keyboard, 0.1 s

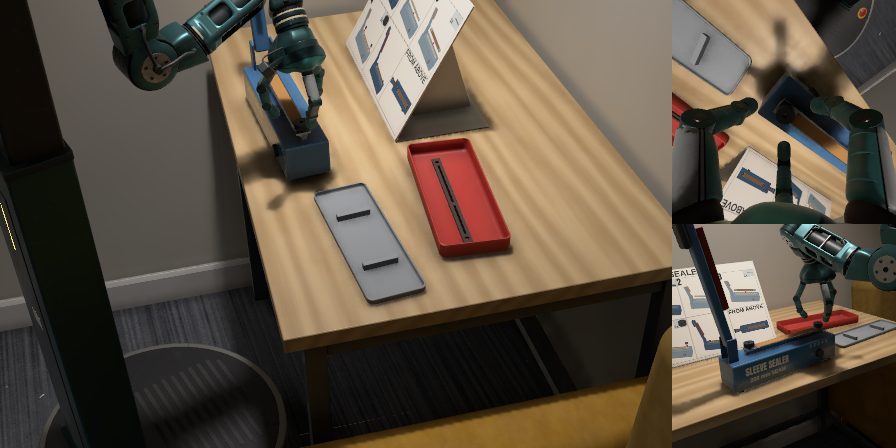R -110 922 1522, -2 100 -4, -47 3 88, 70, tips 0 -43 152, 38 22 152, -37 21 152. Base. Camera 1056, -3 61 79, 100 5 0

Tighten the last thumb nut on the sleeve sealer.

> a7 r8 s15
